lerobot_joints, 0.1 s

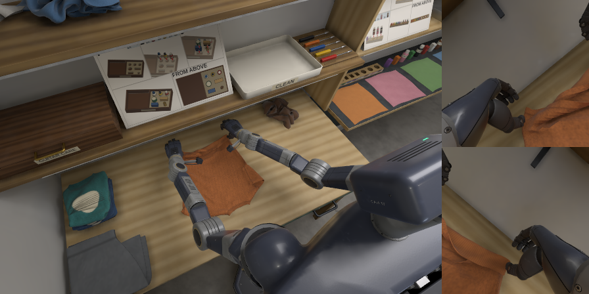R joints -15 44 -13 30 -42 -15 56, 734 -3 51, 46 7 -89, 87 14 46, 37, tips 15 21 124, 21 72 125, 4 73 125, -12 73 122, -28 74 109. L joints 24 42 -31 37 72 -18 -56, 735 264 53, 46 -8 -89, -87 16 -46, 36, tips 15 -21 124, 21 -72 125, 4 -73 125, -12 -73 121, -27 -75 109. Torso joints 677. Base. Camera 53 332 1063, 50 -22 -84, -43 -90 -1
{"right_j1.pos": -15.2, "right_j2.pos": 44.1, "right_j3.pos": -13.2, "right_j4.pos": 30.3, "right_j5.pos": -41.5, "right_j6.pos": -15.1, "right_j7.pos": 55.5, "right_grip.pos": 38, "right_thumb_x.pos": 15.0, "right_thumb_y.pos": 20.7, "right_thumb_z.pos": 124.5, "right_index_x.pos": 20.8, "right_index_y.pos": 72.2, "right_index_z.pos": 124.9, "right_middle_x.pos": 3.9, "right_middle_y.pos": 72.7, "right_middle_z.pos": 125.3, "right_ring_x.pos": -12.4, "right_ring_y.pos": 72.7, "right_ring_z.pos": 121.6, "right_little_x.pos": -27.8, "right_little_y.pos": 74.3, "right_little_z.pos": 108.7, "left_j1.pos": 23.9, "left_j2.pos": 41.8, "left_j3.pos": -31.4, "left_j4.pos": 37.3, "left_j5.pos": 71.5, "left_j6.pos": -17.9, "left_j7.pos": -55.9, "left_grip.pos": 38, "left_thumb_x.pos": 15.0, "left_thumb_y.pos": -21.0, "left_thumb_z.pos": 124.4, "left_index_x.pos": 20.7, "left_index_y.pos": -72.3, "left_index_z.pos": 125.2, "left_middle_x.pos": 4.3, "left_middle_y.pos": -72.7, "left_middle_z.pos": 124.8, "left_ring_x.pos": -12.4, "left_ring_y.pos": -72.5, "left_ring_z.pos": 121.2, "left_little_x.pos": -27.2, "left_little_y.pos": -74.6, "left_little_z.pos": 109.4, "t1.pos": 677.2, "forward.pos": 0.0, "left.pos": 0.0, "turn_left.pos": 0.0}

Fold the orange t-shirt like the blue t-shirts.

{"right_j1.pos": -13.4, "right_j2.pos": 43.0, "right_j3.pos": -15.6, "right_j4.pos": 34.9, "right_j5.pos": -33.0, "right_j6.pos": -17.6, "right_j7.pos": 48.0, "right_grip.pos": 38, "right_thumb_x.pos": 15.1, "right_thumb_y.pos": 20.3, "right_thumb_z.pos": 125.0, "right_index_x.pos": 20.7, "right_index_y.pos": 72.1, "right_index_z.pos": 124.9, "right_middle_x.pos": 3.5, "right_middle_y.pos": 72.5, "right_middle_z.pos": 124.9, "right_ring_x.pos": -12.4, "right_ring_y.pos": 72.6, "right_ring_z.pos": 121.3, "right_little_x.pos": -28.1, "right_little_y.pos": 74.3, "right_little_z.pos": 109.1, "left_j1.pos": 26.1, "left_j2.pos": 41.8, "left_j3.pos": -34.2, "left_j4.pos": 40.5, "left_j5.pos": 66.9, "left_j6.pos": -18.9, "left_j7.pos": -49.1, "left_grip.pos": 38, "left_thumb_x.pos": 14.9, "left_thumb_y.pos": -21.0, "left_thumb_z.pos": 124.3, "left_index_x.pos": 20.5, "left_index_y.pos": -72.3, "left_index_z.pos": 125.2, "left_middle_x.pos": 4.3, "left_middle_y.pos": -72.8, "left_middle_z.pos": 124.7, "left_ring_x.pos": -12.4, "left_ring_y.pos": -72.6, "left_ring_z.pos": 121.2, "left_little_x.pos": -27.7, "left_little_y.pos": -74.1, "left_little_z.pos": 109.6, "t1.pos": 677.3, "forward.pos": 0.0, "left.pos": 0.0, "turn_left.pos": 0.0}
